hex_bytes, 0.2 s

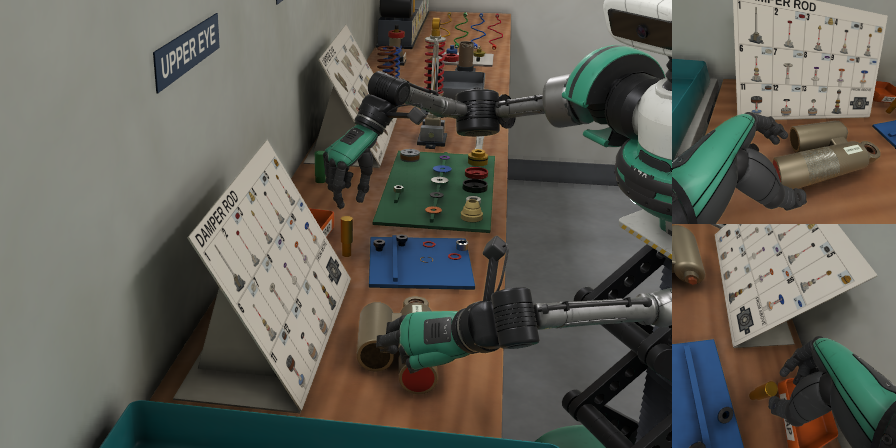R 26 648 1606, 0 100 0, -79 0 -61, 18, tips 15 24 124, 15 70 126, 6 44 74, -10 40 66, -21 39 60. L 125 683 1134, 4 71 70, 100 0 -6, 74, tips 15 -3 125, 24 -91 126, 6 -91 125, -10 -40 67, -22 -39 59. Base. Camera 767, 0 40 92, 100 0 0

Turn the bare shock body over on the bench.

7D782C8BE7EB80A7D1CC18008008008008008008008008008008008008008008007EA7F180B8018127FF3AC800800800800800800800800800800800800800800800800800800
